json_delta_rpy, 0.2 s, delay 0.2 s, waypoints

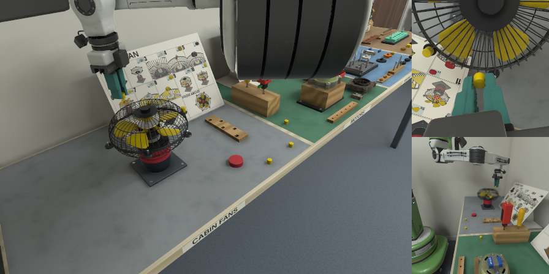R 836 11 228, 0 0 -100, -55 83 0, 13. Base. Camera 175 215 531, 65 -48 -59, -63 -78 -7

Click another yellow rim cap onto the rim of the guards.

{"arm": {"position": {"x": 21.7, "y": 36.5, "z": -38.0}, "rotation": {"roll": 0.1, "pitch": -0.4, "yaw": -3.5}, "grip": 0.01}, "base": {"forward": 0.3, "left": 0.3, "turn_left": 0.0}}
